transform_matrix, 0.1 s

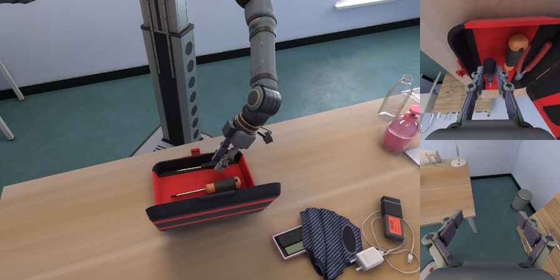R 613 -231 319, 75 43 -50, 52 -86 4, 106. L 369 489 66, 31 -38 -87, 78 62 1, 24. Camera 842 727 692, -61 -34 -71, -47 88 -2
right matrix: 0.411 0.515 0.752 0.613 0.285 -0.856 0.431 -0.231 0.866 0.038 -0.499 0.319; gripper: 0.106
left matrix: -0.541 0.781 0.311 0.369 0.682 0.624 -0.381 0.489 -0.492 0.006 -0.871 0.066; gripper: 0.024

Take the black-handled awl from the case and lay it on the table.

right matrix: 0.410 0.515 0.753 0.613 0.285 -0.857 0.430 -0.231 0.866 0.038 -0.498 0.319
left matrix: -0.539 0.783 0.310 0.373 0.679 0.622 -0.390 0.483 -0.498 0.001 -0.867 0.090; gripper: 0.015
